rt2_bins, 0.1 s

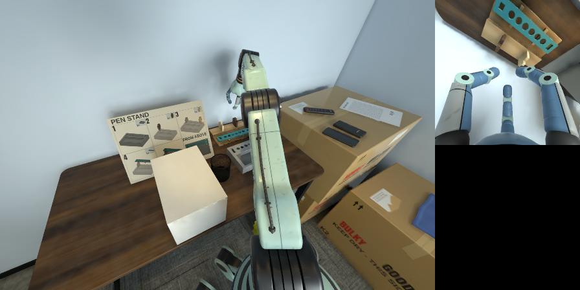R 393 -611 948, 27 -15 -95, 48 88 0, 34, tips 0 -25 146, 22 13 147, -22 13 147. Base. Head -58 42. Camera 34 139 1384, 39 -63 -67, -85 -53 0

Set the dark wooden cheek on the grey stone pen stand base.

0 128 128 128 128 128 128 194 128 128 128 128 128 128 128 128 128 141 122 124 128 128
